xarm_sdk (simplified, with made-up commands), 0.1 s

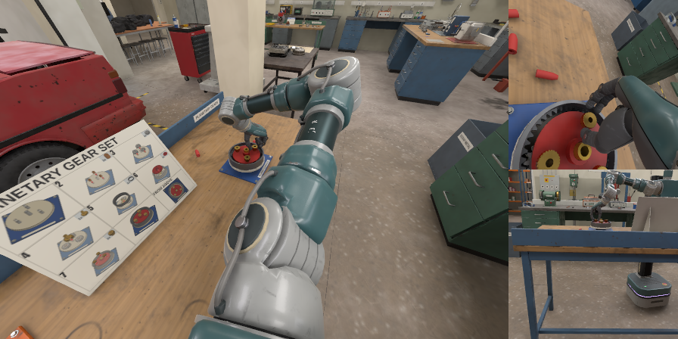R 186 -669 927, 1 0 -100, -75 -67 -1, 32, tips 15 25 124, 24 71 126, 7 72 125, -10 40 63, -21 39 56. Base. Head -78 46. Camera 66 -85 1393, 14 -68 -72, -98 -21 0
arm.set_servo_cartesian([186.0, -669.3, 927.3, -179.7, -0.5, -48.2])
arm.set_gripper_position(279)
arm.move_thumb(14.5, 24.9, 123.8)
arm.move_index(24.2, 71.3, 125.5)
arm.move_middle(6.5, 71.7, 125.1)
arm.move_ring(-9.9, 40.5, 62.7)
arm.move_little(-21.4, 39.1, 55.7)
base.move(0.0, 0.0, 0.0)
head.move(-78.1, 45.7)

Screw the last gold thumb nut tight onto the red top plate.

arm.set_servo_cartesian([186.4, -668.4, 930.7, -179.7, -0.5, -48.2])
arm.set_gripper_position(329)
arm.move_thumb(17.8, 19.6, 124.9)
arm.move_index(24.0, 71.0, 125.7)
arm.move_middle(6.3, 71.5, 125.1)
arm.move_ring(-9.9, 40.7, 64.8)
arm.move_little(-21.4, 39.1, 59.7)
base.move(-0.1, 0.3, 0.0)
